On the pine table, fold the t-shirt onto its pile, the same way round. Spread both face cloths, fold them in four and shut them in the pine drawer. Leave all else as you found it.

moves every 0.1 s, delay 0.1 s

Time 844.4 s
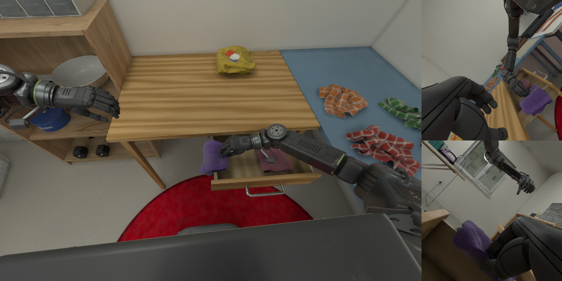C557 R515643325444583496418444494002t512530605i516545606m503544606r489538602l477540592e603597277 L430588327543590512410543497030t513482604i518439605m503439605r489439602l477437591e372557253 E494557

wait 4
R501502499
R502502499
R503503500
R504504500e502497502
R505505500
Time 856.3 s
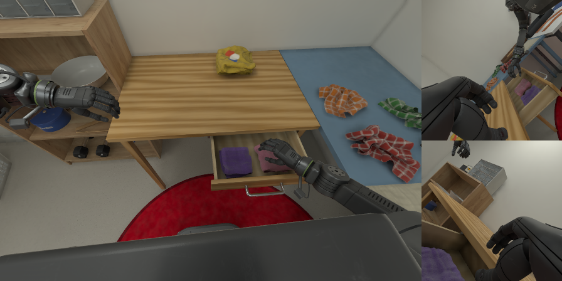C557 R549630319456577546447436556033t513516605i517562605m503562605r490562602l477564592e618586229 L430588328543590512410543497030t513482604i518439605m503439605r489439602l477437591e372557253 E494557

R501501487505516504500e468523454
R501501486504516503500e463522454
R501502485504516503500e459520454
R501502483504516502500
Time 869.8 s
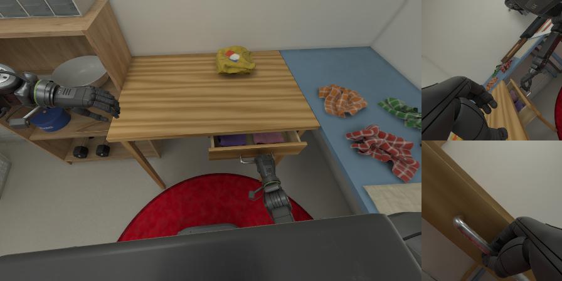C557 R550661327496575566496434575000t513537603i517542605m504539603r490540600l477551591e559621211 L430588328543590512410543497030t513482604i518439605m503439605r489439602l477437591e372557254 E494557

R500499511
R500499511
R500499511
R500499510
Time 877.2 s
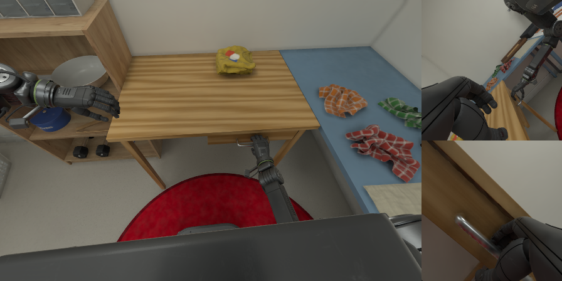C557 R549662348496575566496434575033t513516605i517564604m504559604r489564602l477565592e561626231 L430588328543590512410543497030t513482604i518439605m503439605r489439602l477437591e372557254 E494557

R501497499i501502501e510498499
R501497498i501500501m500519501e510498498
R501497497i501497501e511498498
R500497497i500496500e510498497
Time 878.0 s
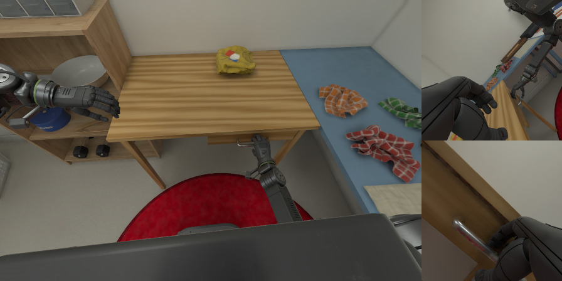C557 R550659345496575566496434575040t513516605i517563605m503574606r489563602l477565592e564625228 L430588328543590512410543497030t513482604i518439605m503439605r489439602l477437591e372557254 E494557

R502490489m500493500e518494491
R502487486m501489499
R502485484m500490499
R502483482m500493499
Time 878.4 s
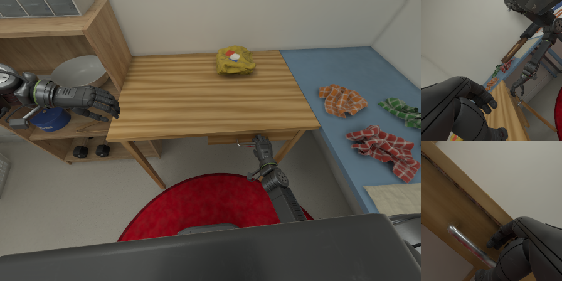C557 R550656343496575566496434575039t513516605i517563605m503572606r489563602l477565592e569624225 L430588328543590512410543497030t513482604i518439605m503439605r489439602l477437591e372557253 E494557

R502481480
R503480477
R503479473
R504479469
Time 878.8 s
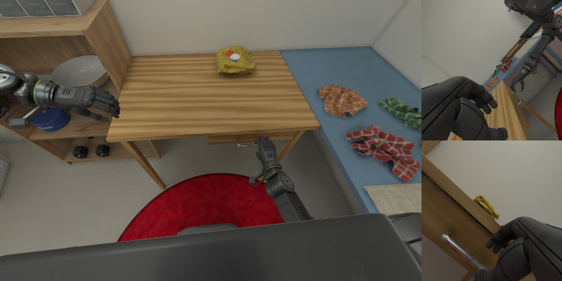C557 R550650337496576565496434575034t513516605i517563605m503563605r489563602l477565592e574620219 L430588328543590512410543497030t513482604i518439605m503439605r489439602l477437591e372557253 E494557

R504479466e510483468
R504479464e505481465
R504480462
R504482462
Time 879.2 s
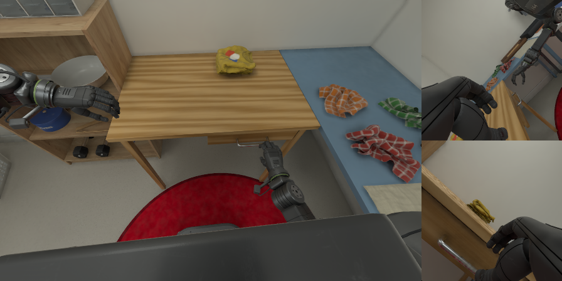C557 R551643327496576565496434575034t513516605i517563605m503563605r489563602l477565592e578615209 L430588328543590512410543497030t513482604i518439605m503439605r489439602l477437591e372557253 E494557

R505485463
R504487466
R504489470
R503491475
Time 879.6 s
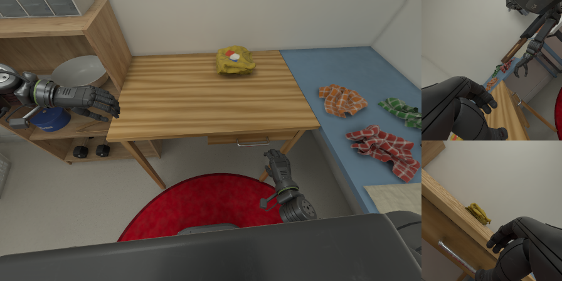C557 R552636314496575565496434575034t513516605i517563605m503563605r489563602l477565592e577607197 L430588328543590512410543497030t513482604i518439605m503439605r489439602l477437591e372557254 E494557

R503494479
R502496484
R502498488
R501499493
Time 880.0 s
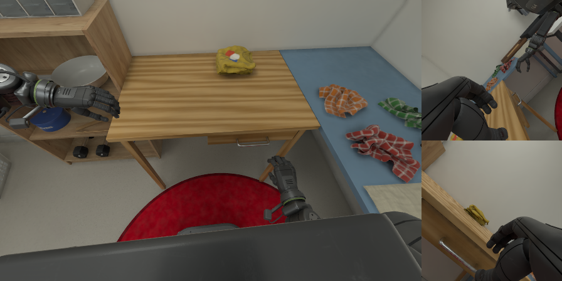C557 R553633306496575566496434575034t513516605i517563605m503563605r489563602l477565592e574602189 L430588328543590512410543497030t513482604i518439605m503439605r489439602l477437591e372557254 E494557

hold
hold
hold
hold
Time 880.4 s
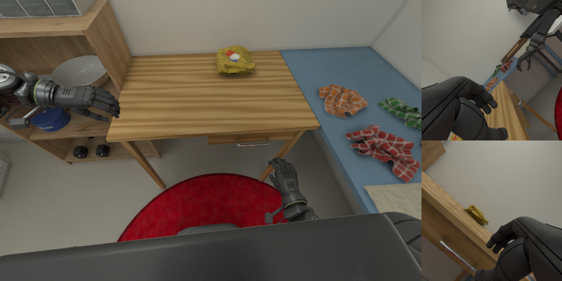C557 R553633305496575566496434575034t513516605i517563605m503563605r489563602l477565592e573600188 L430588328543590512410543497030t513482604i518439605m503439605r489439602l477437591e372557254 E494557

hold
hold
hold
hold
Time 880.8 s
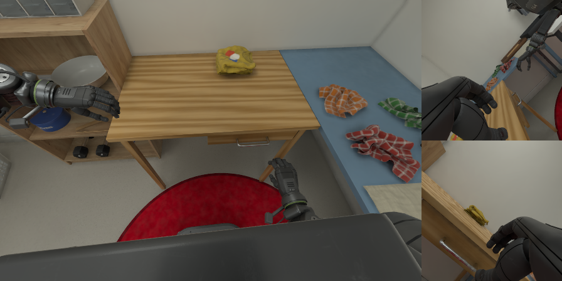C557 R553633305496575566496434575034t513516605i517563605m503563605r489563602l477565592e573600188 L430588328543590512410543497030t513482604i518439605m503439605r489439602l477437591e372557254 E494557

hold
hold
hold
hold
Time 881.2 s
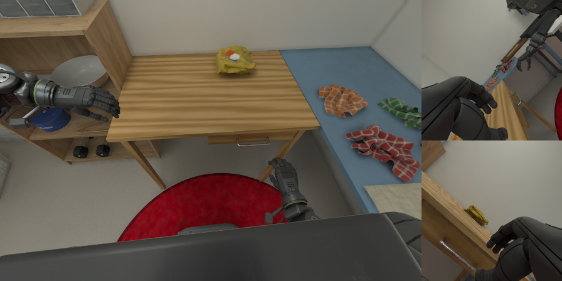C557 R553633305496575566496434575034t513516605i517563605m503563605r489563602l477565592e573600188 L430588328543590512410543497030t513482604i518439605m503439605r489439602l477437591e372557254 E494557

done
